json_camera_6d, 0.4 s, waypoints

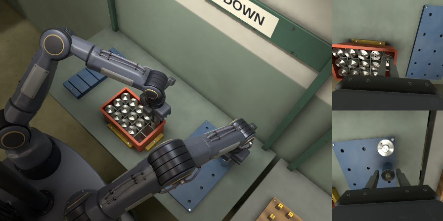R 225 177 1138, -3 49 87, 73 61 -32, 50. L -41 26 1146, -3 49 87, 72 62 -32, 8. Base. Camera 1138, 3 -49 -87
{"right": {"position": [0.225, 0.177, 1.138], "rotation": [0.687, -0.626, 0.370, 0.726, 0.609, -0.319], "gripper": 0.050}, "left": {"position": [-0.041, 0.026, 1.146], "rotation": [0.692, -0.621, 0.368, 0.721, 0.615, -0.319], "gripper": 0.008}, "base": [0.000, 0.000, 0.000]}

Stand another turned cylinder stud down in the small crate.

{"right": {"position": [0.224, 0.180, 1.143], "rotation": [0.687, -0.626, 0.369, 0.726, 0.609, -0.319], "gripper": 0.050}, "left": {"position": [-0.041, 0.042, 1.174], "rotation": [0.693, -0.620, 0.367, 0.720, 0.615, -0.320], "gripper": 0.000}, "base": [0.000, 0.000, 0.000]}
